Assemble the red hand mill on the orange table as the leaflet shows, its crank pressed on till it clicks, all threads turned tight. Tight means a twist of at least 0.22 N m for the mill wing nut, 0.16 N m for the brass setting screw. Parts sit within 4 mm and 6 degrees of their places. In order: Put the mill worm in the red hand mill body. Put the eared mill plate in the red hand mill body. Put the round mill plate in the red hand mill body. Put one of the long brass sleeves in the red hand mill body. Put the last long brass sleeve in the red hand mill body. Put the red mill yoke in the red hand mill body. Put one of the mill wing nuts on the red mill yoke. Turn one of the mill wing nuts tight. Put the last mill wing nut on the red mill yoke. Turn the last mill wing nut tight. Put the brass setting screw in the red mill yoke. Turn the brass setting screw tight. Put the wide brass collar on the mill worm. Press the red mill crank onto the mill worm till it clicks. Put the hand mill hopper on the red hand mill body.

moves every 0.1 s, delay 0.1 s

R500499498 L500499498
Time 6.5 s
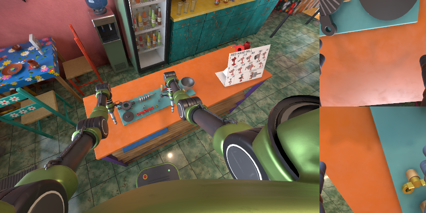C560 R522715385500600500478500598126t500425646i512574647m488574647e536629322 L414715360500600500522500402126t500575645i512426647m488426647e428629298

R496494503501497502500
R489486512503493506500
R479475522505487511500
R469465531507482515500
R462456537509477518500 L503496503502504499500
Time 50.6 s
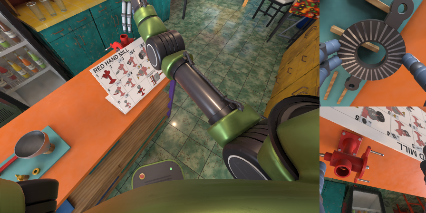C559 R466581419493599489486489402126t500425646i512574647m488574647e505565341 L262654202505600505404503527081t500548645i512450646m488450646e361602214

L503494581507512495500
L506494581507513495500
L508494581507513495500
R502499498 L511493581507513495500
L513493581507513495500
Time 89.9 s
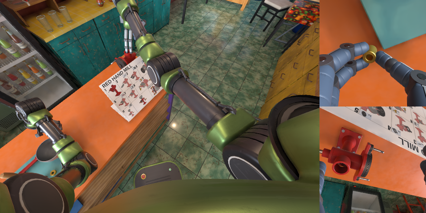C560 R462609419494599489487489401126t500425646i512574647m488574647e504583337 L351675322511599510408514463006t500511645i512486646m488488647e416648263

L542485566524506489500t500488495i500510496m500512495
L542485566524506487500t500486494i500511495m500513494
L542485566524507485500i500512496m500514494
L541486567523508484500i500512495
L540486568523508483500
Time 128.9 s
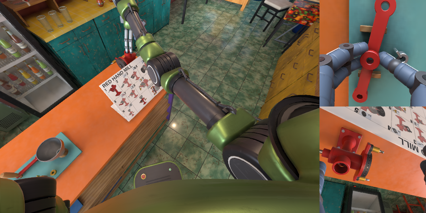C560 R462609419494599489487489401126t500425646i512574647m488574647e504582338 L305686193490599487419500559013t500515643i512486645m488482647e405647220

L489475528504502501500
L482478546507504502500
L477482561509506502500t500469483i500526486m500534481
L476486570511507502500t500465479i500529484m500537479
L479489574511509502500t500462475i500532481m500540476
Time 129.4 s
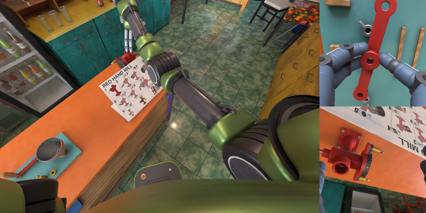C560 R462609419494599489487489401126t500425646i512574647m488574647e505582338 L297678213488599497423492563013t500514643i512486645m488482646e400645223

L482490576511510502500
L485490577511511502500m500540475
L488490578511511501500
L492490579511512501500
L496490579511513501500
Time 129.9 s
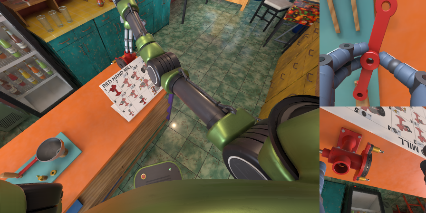C560 R462609419494599489487489401126t500425646i512574647m488574647e505582338 L291675247487598514434481572013t500514643i512487645m488482646e394642231

L500490579511514501500
L503489579510514501500
L507489579510514501500
L511489578510514501500
L515488577510515501500
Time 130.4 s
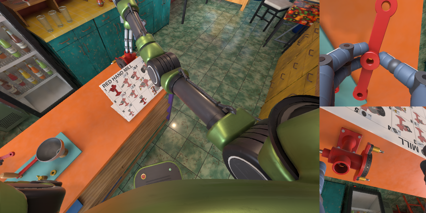C560 R462609419494599489487489401126t500425646i512574647m488574647e505583338 L292671281491595531450469581013t500514643i512487645m488482646e391640240

L518488577510516501500
L521488576511516500500t500463476
L524488575511516500500
L528487574511516501500
L532487573511516501500
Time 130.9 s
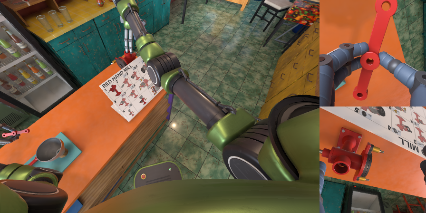C560 R462609419494599489487489401126t500425646i512574647m488574647e505583338 L301666314499589545469457585013t500514643i512487645m488482646e389637250

L536487571511516501500
L538486569511516501500
L541486567511516501500
L543486566512516501500
L546486564512516501500
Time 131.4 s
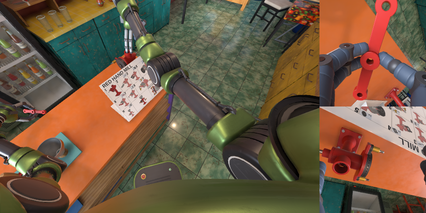C560 R462609419494599489487489401126t500425646i512574647m488574647e505583337 L317661345511581558490443582013t500514643i512487645m488482646e391636260

L549485562513516501500
L552485560513516501500
L554485557514516501500t500463477m500540474
L557485555515515501500
L559484552515515501500
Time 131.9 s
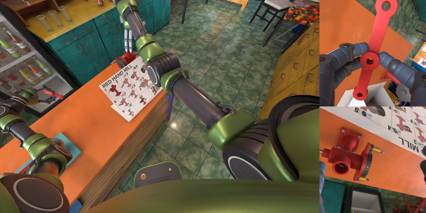C560 R462609419494599489487489401126t500425646i512574647m488574647e505583337 L339656371524569568509428569013t500514643i512487645m488482646e395634269

L562484550516514500500
L564484547517514500500
L566485545518513499500
L567485542518512499500
L569485539519510498500
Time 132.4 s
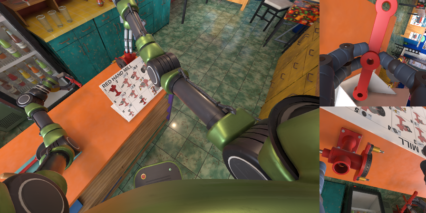C560 R462609419494599489487489401126t500425646i512574647m488574647e504583337 L367649391539551577521414547013t500514643i512487645m488483646e401634277

L571486535520509497500
L574488532521507496500
L575490529521506494500
L577496524521502492500
L578503520521499489500
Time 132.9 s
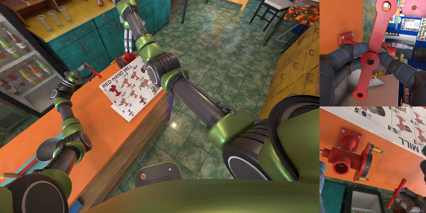C560 R462609419494599489487489401126t500425646i512574647m488574647e504583337 L398644406550524583518403517013t500514643i512487645m488483646e413636283

L574514514517495487500
L566522511513493487500
L551522511508494490500
L536516513504496493500
L520507510
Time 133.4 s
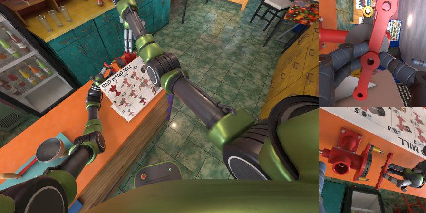C560 R462609419494599489487489401126t500425646i512574647m488574647e504583337 L423652412545500589501400500013t500514643i512487645m488483646e425639285

L509502505500499499500t500464477m500541473
L503499501
hold
hold
hold
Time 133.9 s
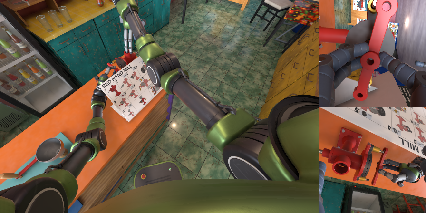C560 R462609419494599489487489401126t500425646i512574647m488574647e504583337 L425653414544500590500400500013t500515643i512487645m488483646e426638287

hold
hold
hold
hold
hold
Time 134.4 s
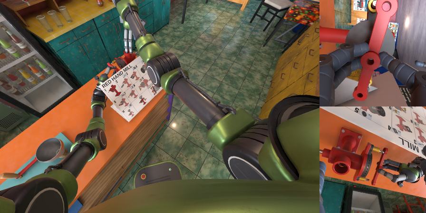C560 R462609419494599489487489401126t500425646i512574647m488574647e504583337 L425653414544500590500400500013t500515643i512487645m488483646e426638287

hold
hold
hold
hold
hold
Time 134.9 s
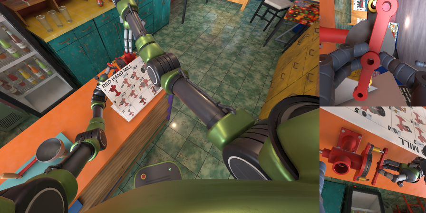C560 R462609419494599489487489401126t500425646i512574647m488574647e504583337 L425653414544500590500400500013t500515643i512487645m488483646e426638287

Lt500464478
hold
hold
hold
L500498500495502496500
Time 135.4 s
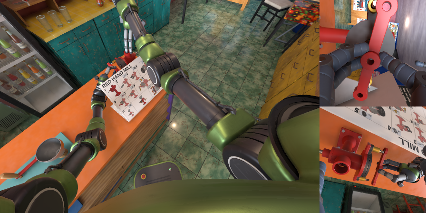C560 R462609419494599489487489401126t500425646i512574647m488574647e504583337 L425653414544500590500400500013t500515643i512487645m488483646e426638287

L500498501490504492500
L499498502488504491500
L499498502489504491500
hold
L500498500496501497500
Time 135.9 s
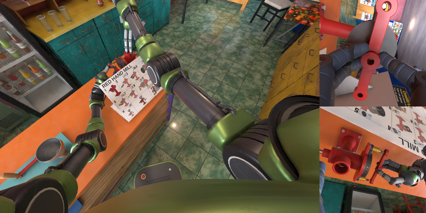C560 R462609419494599489487489401126t500425646i512574647m488574647e504583337 L425653415550507587489402514013t500515643i512487645m488483646e425639286

hold
hold
Lt500464479m500541472
hold
hold
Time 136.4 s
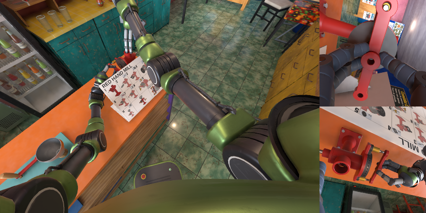C560 R462609419494599489487489401126t500425646i512574647m488574647e504583337 L425653415550508586489402516013t500516644i512488645m488484645e426639285

L502499499t500462477i500529483
L503500500
L504499501501501500500
L505499503
L505498504
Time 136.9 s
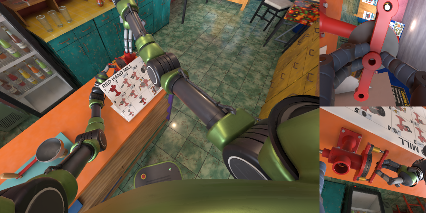C560 R462609419494599489487489401126t500425646i512574647m488574647e504583337 L425653416550508586489402515013t500516644i512489644m488484645e425638287

L505498504
hold
hold
L502498499
hold
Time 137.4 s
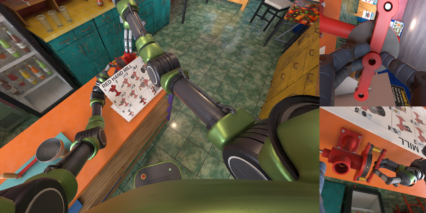C560 R462609419494599489487489401126t500425646i512574647m488574647e504583337 L426653417550507586489402515013t500516644i512489644m488484645e426637288

hold
hold
hold
hold
hold
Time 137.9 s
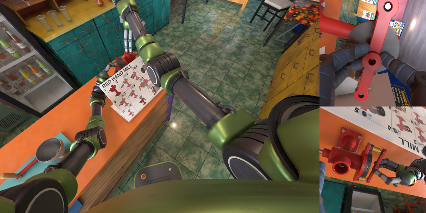C560 R462609418494599489487489401126t500425646i512574647m488574647e504583337 L426653417550507586489402515013t500516644i512489644m488484645e426637288

hold
hold
hold
hold
hold
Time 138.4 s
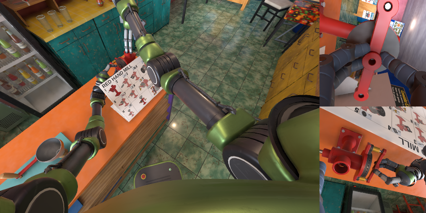C560 R462609418494599489487489401126t500425646i512574647m488574647e504583337 L426653417550507586489402515013t500516644i512489644m488484645e426637288

hold
hold
hold
hold
Lt500461475i500528484
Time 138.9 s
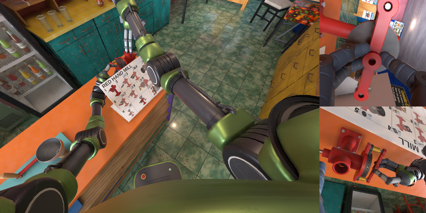C560 R462609418494599489487489401126t500425646i512574647m488574647e504583337 L426653417550507586489402515013t500516644i512489644m488484645e426637288

hold
hold
hold
hold
hold
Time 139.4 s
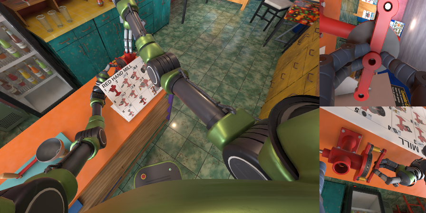C560 R462609418494599489487489401126t500425646i512574647m488574647e504583337 L426653417550507586489402515013t500516644i512489644m488484645e426637288

hold
hold
hold
hold
L501499499502499498500
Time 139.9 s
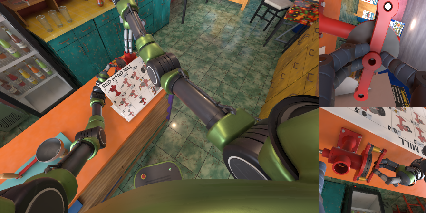C560 R462609418494599489487489401126t500425646i512574647m488574647e504583337 L426653417550507586489402515013t500516644i512489644m488484645e426637288

L502500499504498497500
L504500502504498497500
L506499505
L506499506
L506498505
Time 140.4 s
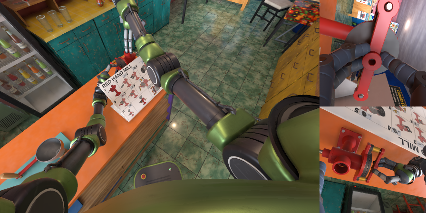C560 R462609419494599489487489401126t500425646i512574647m488574647e504583337 L427653419549502587485402511013t500516644i512489644m488484645e426634292

hold
hold
L502498499i500527485m500539474
hold
hold
Lt500469483i500521489m500532482
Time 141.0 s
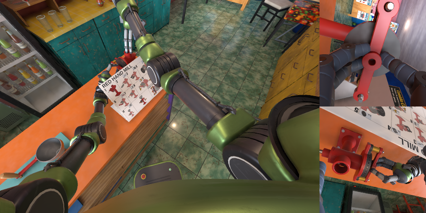C560 R462609419494599489487489401126t500425646i512574647m488574647e504583337 L428654420549502587485402511014t500517645i512488645m488483645e426633293

Lt500489496i500508497m500512496
Lt500501500i500499500m500499500
Lt500502500i500498500m500498500
Lt500503500i500497500m500498500
Lt500503500i500497500m500497500
Lt500509500i500488501m500491500
hold
Lt500506501i500491501m500495501
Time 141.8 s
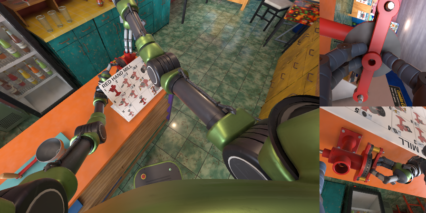C560 R462609419494599489487489401126t500425646i512574647m488574647e504583337 L428653420549502587485402511030t500524645i512480645m488476646e426633293

hold
hold
hold
hold
hold
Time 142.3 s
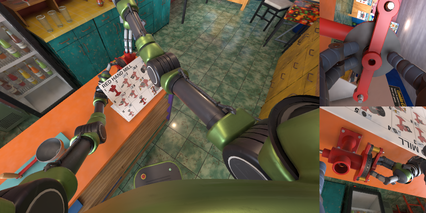C560 R462609419494599489487489401126t500425646i512574647m488574647e504583337 L428653420549502587485402511038t500528646i512474646m488473647e426633293

hold
R493499487 L492498489499502500500
R485499475 L481498479498504500500
R476499461 L463496469493510499500
R473499455 L449493463488515499500
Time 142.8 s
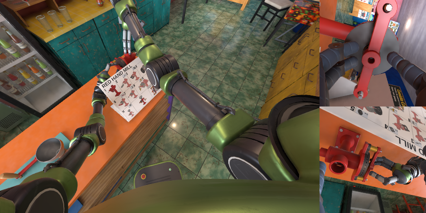C560 R458609414494599489487489401126t500425646i512574647m488574647e501587334 L424653416551504586486402513038t500528646i512474646m488473647e423636288

R475499457 L437491458484518501500
R481499466 L432492455481518502500
R490499479 L432493452479516504500
L434495450479514504500
L436497447479511505500
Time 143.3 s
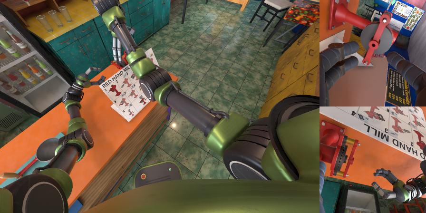C560 R450609400494599490487489401126t500425646i512574647m488574647e497594328 L398651398570524567494408539038t500528646i512474646m488473647e407633284

L437498445479508505500
L439499442479506505500
L440500441479504505500
L442501440479501505500
L443501439479499505500
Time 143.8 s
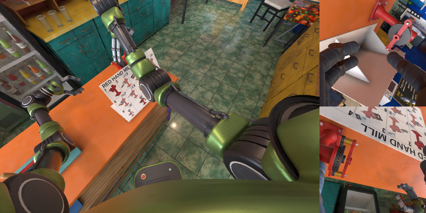C560 R450609400494599489487489401126t500425646i512574647m488574647e497594328 L371652374573547549505424565038t500528646i512474646m488473647e392628277

L445501438480497505500
L447501437480496505500
L448500436480494504500
L449500434480492504500
L450501433481490504500
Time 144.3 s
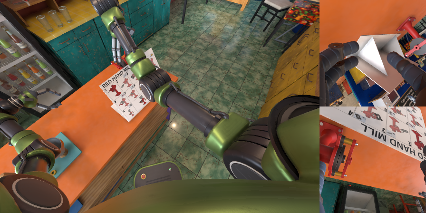C560 R450609400494599489487489401126t500425646i512574647m488574647e497594329 L346653348567565537505447585038t500528646i512474646m488473647e382625268

L451501432481489504500
L453501432482487503500
L454501431482486503500
L455502430483484503500
L456503429484482503500
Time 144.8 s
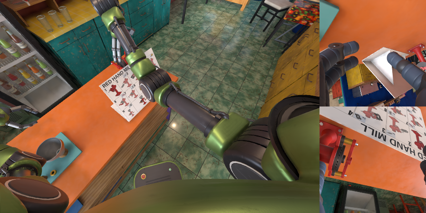C560 R450609400494599489487489401126t500425646i512574647m488574647e497594329 L325655319558576529490472595038t500528646i512474646m488473647e375623256

L456503429485480504500
L457503428485479504500
L458504428486477505500
L460505427486476505500
L461506427487475506500
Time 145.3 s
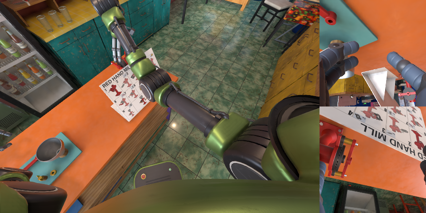C560 R450609400494599489487489401126t500425646i512574647m488574647e497594329 L305657289545585527461491592038t500528646i512474646m488473647e372622243

L461506426488475506500
L462507426488474507500
L464507425489474508500
L466507424489474508500
L468506423489474509500
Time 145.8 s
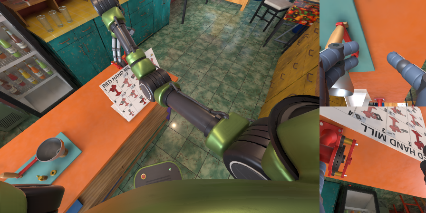C560 R450609400494599489487489401126t500425646i512574647m488574647e497594329 L287661258526593526430500572038t500528646i512474646m488473647e371622231

L471505422489475509500
L473504421489475509500
L476503420490475509500
L479501419490475510500
L484499419490476510500
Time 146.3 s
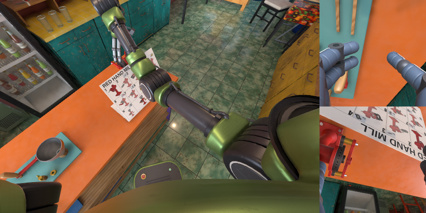C560 R450609401494599489487489401126t500425646i512574647m488574647e497594329 L274663225506598517409499541038t500528646i512474646m488473647e371621221

L488497418489476509500
L493495419490477508500
L497494421490478507500
L502493431492482505500
L505492443493485504500
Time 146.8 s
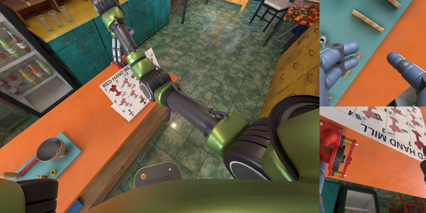C559 R450609401494599489487489401126t500425646i512574647m488574647e497594329 L269662190491600503401491508038t500528646i512474646m488473647e373620212

L506493459495489502500
L506495473497493501500
L504497485
hold
hold
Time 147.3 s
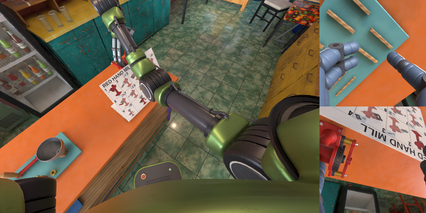C559 R450609401494599489487489401126t500425646i512574647m488574647e497594329 L270660176489599496401489496038t500528646i512474646m488473647e374620208

hold
hold
hold
L502499500
hold
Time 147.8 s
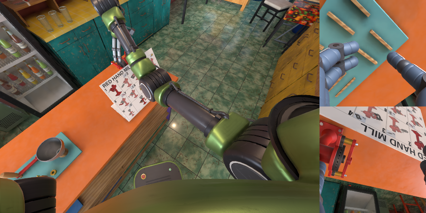C559 R450609401494599489487489401126t500425646i512574647m488574647e497594329 L270660176489599496401489496038t500528646i512474646m488473647e374620208

hold
hold
hold
hold
hold
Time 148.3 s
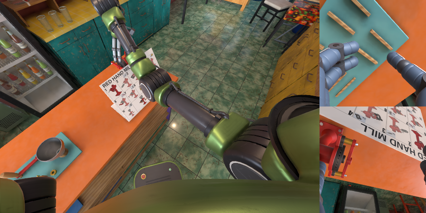C559 R450609401494599489487489401126t500425646i512574647m488574647e497594329 L270660176489599496401489496038t500528646i512474646m488473647e374620208

hold
hold
B504495500
B513484499
B522473498
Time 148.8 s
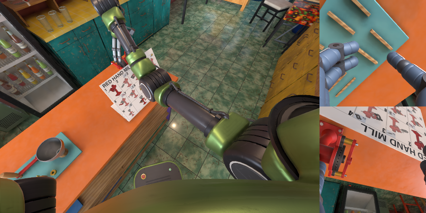C559 R450608401494599490487489401126t500425646i512574647m488574647e500594332 L271661176489599496401489496038t500528646i512474646m488473647e376620211

L505494505499499501500 B528466498
B528465497
B522472498
B512485499
hold
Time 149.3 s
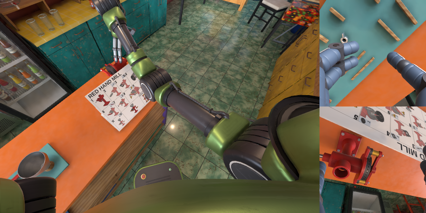C560 R449610400493599488487488402126t500425646i512574647m488574647e495593326 L269658175488599495401488496038t500528646i512474646m488473647e372620205

hold
hold
hold
hold
L506494505
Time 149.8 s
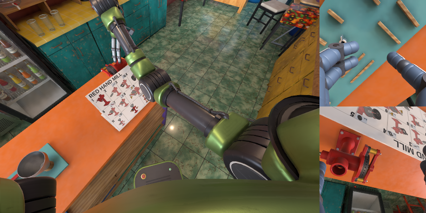C559 R450608401494599490487489401126t500425646i512574647m488574647e499594331 L271661177489599496401489495038t500528646i512474646m488473647e376621210

hold
hold
hold
hold
hold
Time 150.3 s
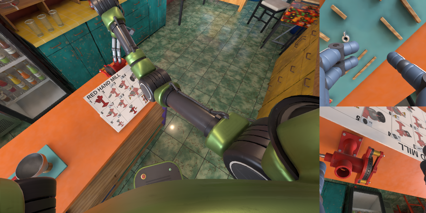C559 R450609401494599489487489401126t500425646i512574647m488574647e497594329 L270661176489599496401488495038t500528646i512474646m488473647e374620209

hold
hold
hold
hold
hold
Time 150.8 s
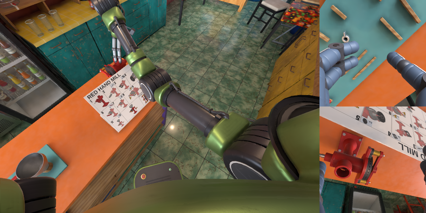C560 R450609401494599489487489402126t500425646i512574647m488574647e497594329 L270660176489599496401488495038t500528646i512474646m488473647e374620208

R501499498
Lt500499500m500501500
L508506502501500499500i500500501
L516518506501500497500
L526532510502500495500
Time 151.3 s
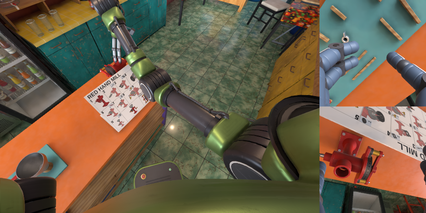C559 R450609401494599489487489401126t500425646i512574647m488574647e497594329 L271661176489599496401489495037t500528646i512473647m488474647e376622209

L533542512503500492500i500501500
L530542510503501492500
L522538507502501494500
L512527503
L506515501501500498500
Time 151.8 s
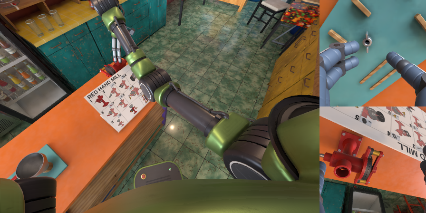C559 R450609401494599489487489401126t500425646i512574647m488574647e497594329 L282678180499600499400498496037t500527646i512474647m488474647e382629211

hold
hold
hold
hold
hold
